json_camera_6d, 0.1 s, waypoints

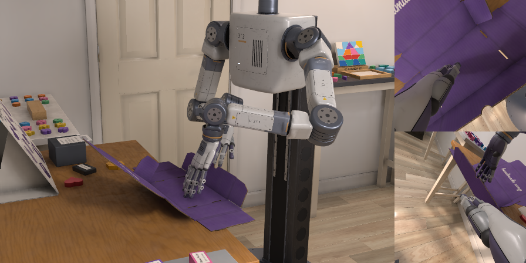R 97 114 1950, -2 97 24, -34 22 -92, 29, tips 55 104 75, 26 143 97, 4 153 102, -17 140 104, -40 123 85. L 52 140 1714, 44 72 53, 77 -61 18, 30, tips 55 -104 75, 27 -144 96, 4 -154 101, -18 -145 98, -40 -121 88. Base. Camera 1493, 0 -96 -28
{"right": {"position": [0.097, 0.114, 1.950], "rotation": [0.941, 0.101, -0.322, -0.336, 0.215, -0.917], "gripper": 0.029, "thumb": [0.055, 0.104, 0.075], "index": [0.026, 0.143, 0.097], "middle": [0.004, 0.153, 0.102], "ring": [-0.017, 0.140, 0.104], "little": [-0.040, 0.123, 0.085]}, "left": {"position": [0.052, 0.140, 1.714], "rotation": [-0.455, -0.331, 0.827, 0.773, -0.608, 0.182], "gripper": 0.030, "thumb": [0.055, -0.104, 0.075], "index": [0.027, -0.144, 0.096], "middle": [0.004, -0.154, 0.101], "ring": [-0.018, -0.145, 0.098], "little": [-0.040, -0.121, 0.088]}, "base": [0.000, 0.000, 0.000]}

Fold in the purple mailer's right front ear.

{"right": {"position": [0.087, 0.112, 1.968], "rotation": [0.953, 0.092, -0.290, -0.303, 0.237, -0.923], "gripper": 0.030, "thumb": [0.056, 0.103, 0.075], "index": [0.026, 0.143, 0.097], "middle": [0.004, 0.153, 0.102], "ring": [-0.017, 0.145, 0.098], "little": [-0.040, 0.123, 0.085]}, "left": {"position": [0.059, 0.149, 1.719], "rotation": [-0.468, -0.331, 0.820, 0.728, -0.669, 0.146], "gripper": 0.015, "thumb": [0.056, -0.104, 0.074], "index": [0.027, -0.144, 0.096], "middle": [0.002, -0.135, 0.118], "ring": [-0.018, -0.145, 0.098], "little": [-0.040, -0.123, 0.085]}, "base": [0.000, 0.000, 0.000]}
